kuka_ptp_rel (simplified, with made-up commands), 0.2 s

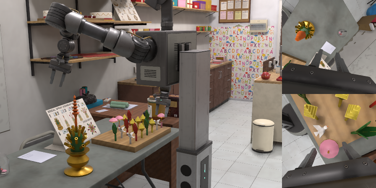R joints 70 66 -123 77 -32 15 29, 404 -545 141, 5 24 -97, 97 -23 -1, 84. L joints 124 41 -124 116 -73 0 101, 535 344 496, 28 16 -95, 81 49 32, 41. Torso joints 931. Base. Camera -816 1560 769, 54 -82 -19, -83 -55 -2

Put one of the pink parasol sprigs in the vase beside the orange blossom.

R: PTP_REL {A1 -2.01, A2 -1.23, A3 0.23, A4 -2.05, A5 1.55, A6 0.68, A7 0.00}
L: PTP_REL {A1 -0.01, A2 -0.08, A3 0.02, A4 -0.02, A5 -0.01, A6 0.02, A7 0.05}
